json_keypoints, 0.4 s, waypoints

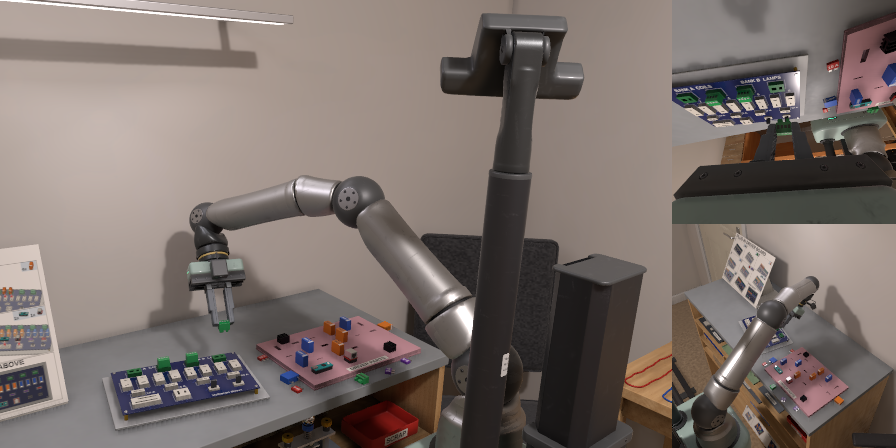R 520 233 111, -61 17 -77, -26 -97 0, 21. Base. Camera -529 803 625, 75 -61 -25, -62 -78 4
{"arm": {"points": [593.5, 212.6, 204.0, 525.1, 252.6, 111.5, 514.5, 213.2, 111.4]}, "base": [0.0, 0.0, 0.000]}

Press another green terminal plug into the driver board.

{"arm": {"points": [613.9, 220.6, 152.0, 533.1, 248.5, 67.2, 528.9, 229.0, 67.2]}, "base": [0.0, 0.1, 0.000]}
